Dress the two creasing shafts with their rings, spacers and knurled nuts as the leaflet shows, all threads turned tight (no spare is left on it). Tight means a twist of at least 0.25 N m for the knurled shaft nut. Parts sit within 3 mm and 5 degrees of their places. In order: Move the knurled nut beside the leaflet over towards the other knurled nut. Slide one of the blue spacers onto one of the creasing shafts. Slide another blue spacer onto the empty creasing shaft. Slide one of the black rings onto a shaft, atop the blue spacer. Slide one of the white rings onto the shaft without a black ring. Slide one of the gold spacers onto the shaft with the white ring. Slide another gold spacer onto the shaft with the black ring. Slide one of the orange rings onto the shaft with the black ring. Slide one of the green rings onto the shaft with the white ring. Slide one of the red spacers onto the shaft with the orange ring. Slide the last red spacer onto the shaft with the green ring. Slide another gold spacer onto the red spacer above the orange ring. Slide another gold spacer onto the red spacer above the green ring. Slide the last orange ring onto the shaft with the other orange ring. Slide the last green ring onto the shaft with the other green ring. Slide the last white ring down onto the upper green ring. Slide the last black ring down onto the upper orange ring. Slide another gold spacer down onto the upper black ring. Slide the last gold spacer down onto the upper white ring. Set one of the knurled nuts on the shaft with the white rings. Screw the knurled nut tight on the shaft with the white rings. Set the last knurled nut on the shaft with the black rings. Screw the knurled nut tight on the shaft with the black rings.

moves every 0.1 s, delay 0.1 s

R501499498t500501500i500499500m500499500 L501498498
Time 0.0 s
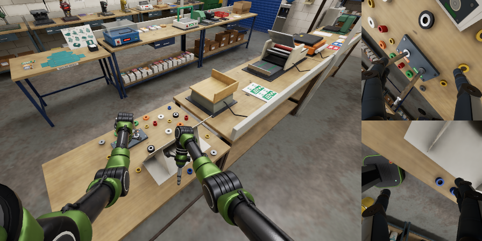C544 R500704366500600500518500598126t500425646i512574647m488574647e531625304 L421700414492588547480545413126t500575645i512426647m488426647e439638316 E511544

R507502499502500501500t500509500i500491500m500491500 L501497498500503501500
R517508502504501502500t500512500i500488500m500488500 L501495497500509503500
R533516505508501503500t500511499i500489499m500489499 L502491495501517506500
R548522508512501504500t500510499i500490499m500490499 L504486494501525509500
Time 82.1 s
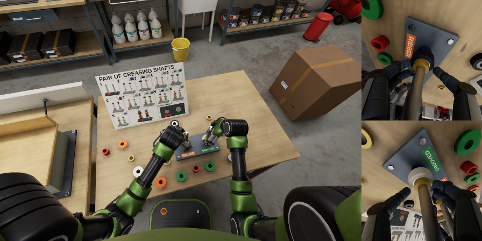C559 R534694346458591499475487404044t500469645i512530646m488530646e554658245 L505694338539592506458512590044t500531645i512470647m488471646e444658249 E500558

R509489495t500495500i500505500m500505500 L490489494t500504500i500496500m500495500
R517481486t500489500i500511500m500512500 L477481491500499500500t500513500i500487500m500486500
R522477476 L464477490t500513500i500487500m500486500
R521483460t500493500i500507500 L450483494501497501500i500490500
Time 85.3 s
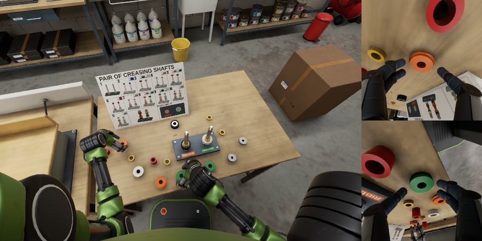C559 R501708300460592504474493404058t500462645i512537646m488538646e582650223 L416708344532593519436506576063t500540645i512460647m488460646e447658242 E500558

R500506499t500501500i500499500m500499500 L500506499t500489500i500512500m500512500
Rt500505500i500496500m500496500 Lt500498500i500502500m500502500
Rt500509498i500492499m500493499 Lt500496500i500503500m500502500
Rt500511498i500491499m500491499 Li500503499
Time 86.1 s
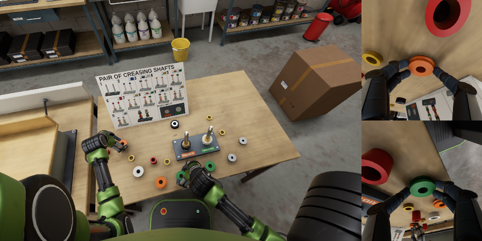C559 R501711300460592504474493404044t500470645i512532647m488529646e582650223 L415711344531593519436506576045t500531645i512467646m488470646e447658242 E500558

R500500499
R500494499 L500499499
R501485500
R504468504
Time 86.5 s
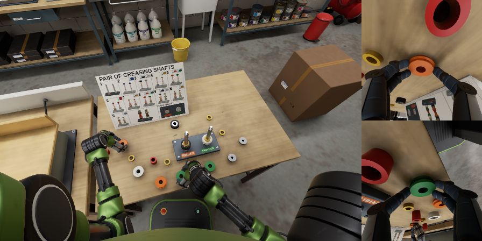C559 R501710300460592504474493404043t500470645i512532647m488528646e582650223 L415710344531593519436506576044t500531645i512468646m488471646e447658242 E500558

R508454510 L501499499
R513445517 L501498499
R518442523
R521442526 L500498500t500494499i500506500m500503499
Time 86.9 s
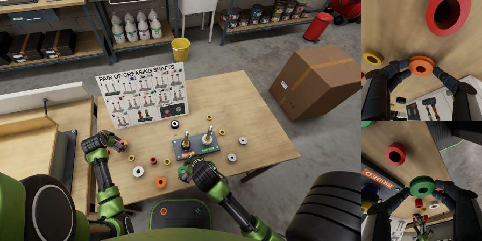C559 R504695304460592504474493404043t500470645i512532647m488528646e580650221 L416710344531593519436506576044t500530645i512468646m488471646e447658242 E500558

R522442528 L500498500t500493499m500503499
R523444530 L500497500t500493499i500508500m500504500
R525446532 L500496499t500492499i500509499m500505500
R529451536 L500491499t500491498i500511498m500506499
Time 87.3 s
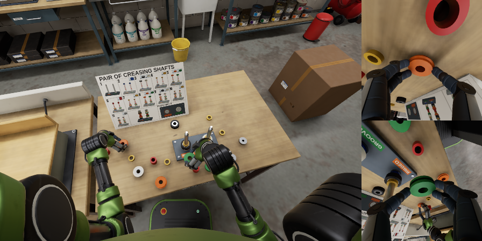C559 R511675314460591504474493404043t500470645i512532647m488528646e569653223 L416710344531593519436506576042t500529645i512468647m488472646e447658242 E500558

R532457539 L503483499t500490498i500512498m500507498
R535464544 L513472498500501500500t500489498
R537471546 L525462498500502500500
R538479548500500500500 L539458497500504500500
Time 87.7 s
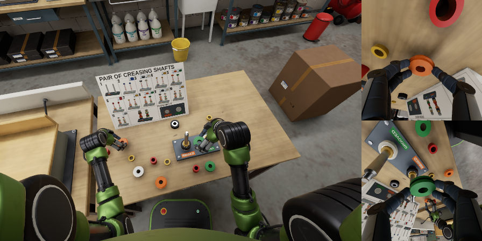C559 R522661328460591504474493404043t500470645i512532647m488528646e557657237 L418703344531593519436506577041t500529645i512469647m488473646e447658241 E500558

R537486545 L548457496500504500500
R531492537 L553458496500505499500
R522496525 L554459495500505499500
R512498513 L555460495500505499500
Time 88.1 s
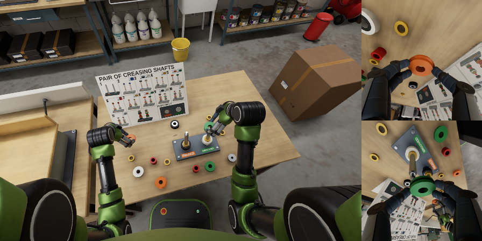C559 R534656343459591503474492404043t500470645i512532647m488528646e554658255 L433689343532593518440505580041t500529645i512468647m488473646e446657237 E500558

L555460495500505499500
L554460496500505499500
L554460496500505499500
L556462496500505499500
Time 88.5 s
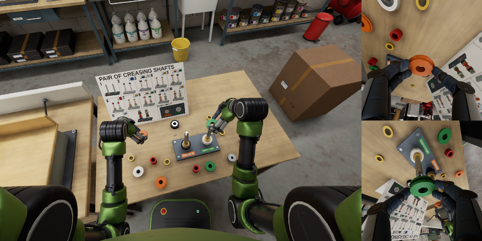C559 R536656345460591504474492404043t500470645i512532647m488528646e554657259 L452676341533593516444505583041t500529645i512468647m488473646e444658238 E500558

L558464496500506499500
L560468496500506499500
R500499499 L561471496500506499500
L563476496500505499500
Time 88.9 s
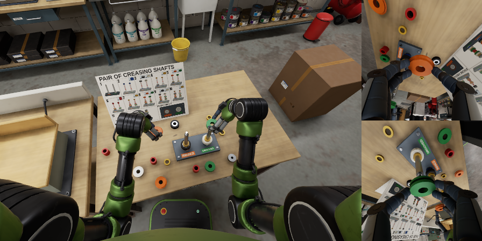C559 R536656345460591504474493404043t500470645i512532647m488528646e554657258 L472664340534593514450505586041t500529645i512468647m488473646e443658246 E500558

L564480496499505500500
L563486495499505500500
L559490495499505499500
L547494496500504499500
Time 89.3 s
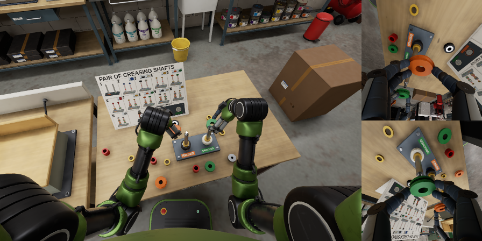C559 R536656345460591504474493404043t500470645i512532647m488528646e554657258 L494657339534593512455505589041t500529645i512468647m488473646e448658256 E500558

L533496497500503499500
L517498498
L507499498
hold
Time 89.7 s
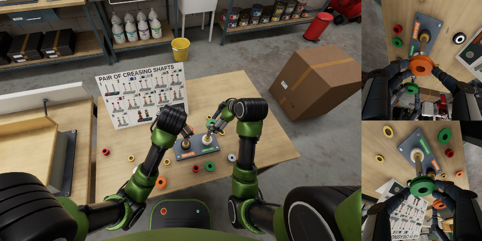C559 R536656345460591504474493404043t500470645i512532647m488528646e554657258 L505656338535593511458506590041t500529645i512468647m488473646e453657261 E500558

hold
hold
R500504499500500502500 L499505499499500499500
R500510500499500504500 L498510499498500499500
R500516500499500505500 L497515499497500499500
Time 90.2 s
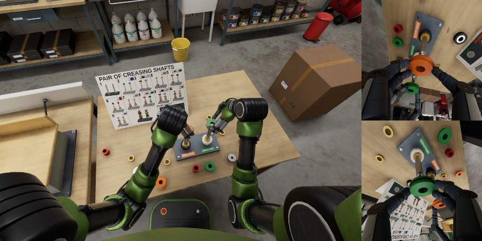C559 R536656345459591504474492404043t500470645i512532647m488528646e554658258 L505657338536593510458506590041t500529645i512468647m488473646e453657261 E500558

R500518500499500505500 L497516499
R500518500 L498517500
R500519499 L499519499499500500500
R500524499 L500525499
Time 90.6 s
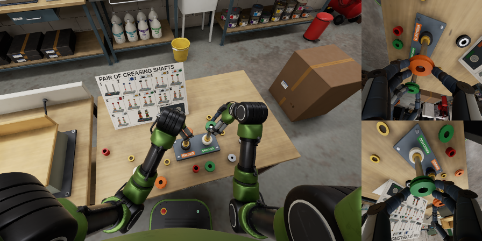C559 R536662346454589503474490404043t500470645i512532647m488528646e554658255 L504662338536593508458509590041t500529645i512468647m488473646e451657259 E500558

R500531499 L500533499
R500542499 L500544499
R500551499 L499550499
R500550499 L499548499
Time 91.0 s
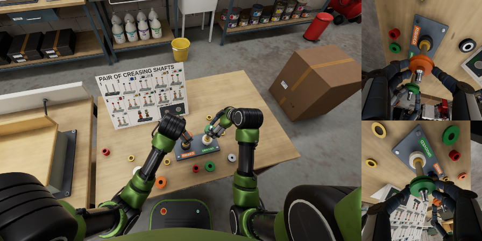C559 R536673346454589503475490404043t500470645i512532647m488528646e554658249 L504673338536593507458510590041t500528645i512468647m488473646e448658255 E500558

R500543499 L499540499
R499530499 L500527499
R499519498t500507499i500491498m500497500 L500517499t500492498i500509498m500506498
R499509499t500502500i500497500m500499500 L500508499t500497500i500503500m500502500
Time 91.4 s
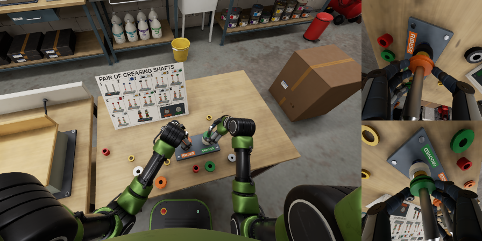C559 R536688346454589502475489404043t500470645i512532647m488528646e554658244 L504688338536593507458510590041t500528645i512468647m488473646e445658250 E500558

R500503499t500499500i500501500m500501500 Lt500501500i500499500m500499500
Rt500498500i500502500m500503500 Lt500502500i500498500m500498500
Rt500497500i500503500m500504500 Lt500503500i500497500m500496500
Rt500496500i500504500m500505500 Lt500504500i500496500m500495500
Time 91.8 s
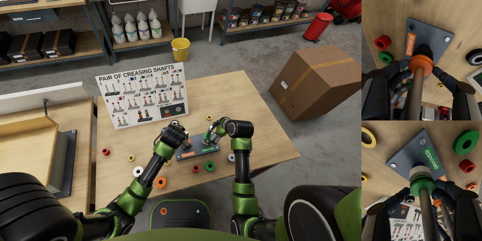C559 R536691346454589503474490404046t500468645i512534647m488529646e554658243 L504690338536593507458510590044t500530645i512467647m488472646e444658250 E500558

Rt500492500i500507500m500511500 Lt500514500i500489500m500487500
Ri500504499 Li500492499
Rt500495500m500506500 Lt500509500
Lt500502500
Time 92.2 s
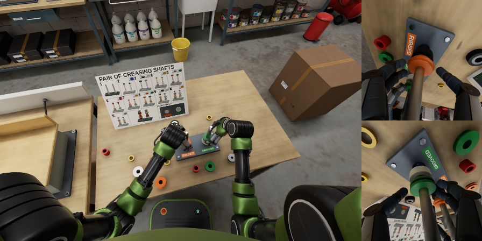C559 R536691346454589503474490404060t500461645i512540647m488538646e554658243 L504690338536593507458510590064t500541646i512458647m488461647e444658249 E500558

hold
hold
R504495497 L495495497
R510490495t500504500i500496500m500496500 L488490493t500496500i500504500m500504500
R520482487t500505500i500495500m500495500 L475483487t500489500i500512500m500510500
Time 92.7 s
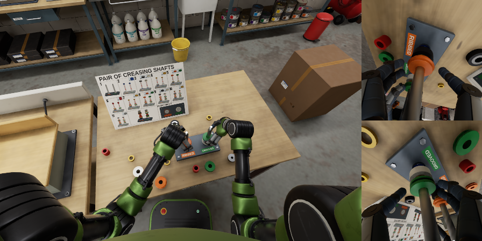C559 R536690346454589503474490404063t500459645i512540646m488540646e554658243 L504690338536593507458510590069t500544646i512457646m488458646e444658249 E500558

R527479478500500499500t500505500 L463480480501500500500t500497500i500503500m500503500
R521486463501499498500t500505500i500495500m500495500 L451489476t500498500i500502500m500502500
R509498451501499497500t500501500i500500501m500500501 L445503474502500501500t500499500i500501500m500501500
R488509446501500497500t500503500i500497500m500497500 L442516474503500501500t500494499i500505500m500504500
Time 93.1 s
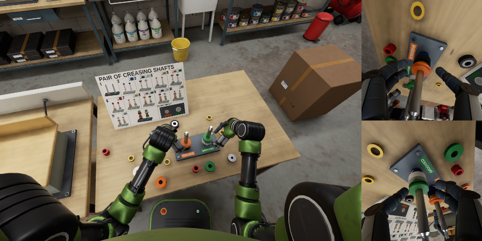C559 R544685339455589503474490404053t500465645i512535646m488535646e552658238 L493684333537593508458509590057t500538646i512463646m488463646e439658241 E500558

R473515449501500496500t500502500i500497500 L442521475504500501500t500497500i500503500m500503500
R461518454502500496500t500503500i500497500 L444523476t500497500
R456519459502499496500t500501500 L449522478503500501500t500494499i500505499m500506499
R455518463502499496500t500504500i500498500m500497500 L460518483t500498500i500502500m500502500
